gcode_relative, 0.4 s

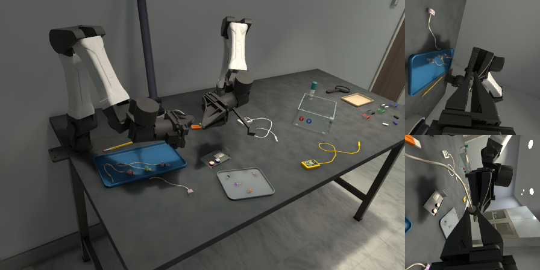R 295 -34 174, 11 99 -11, 6 10 99, 16. L 343 -8 173, 3 -98 -20, 13 -20 97, 8. Camera 941 -508 634, -65 54 -54, 57 81 12

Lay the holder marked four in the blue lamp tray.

T1 G91 G1 X0.3 Y0.3 Z-2.0 A0.2 B0.7 C-0.1 S11.4
T2 G91 G1 X-4.4 Y-1.1 Z-3.9 A-0.8 B0.9 C-0.4 S0.0
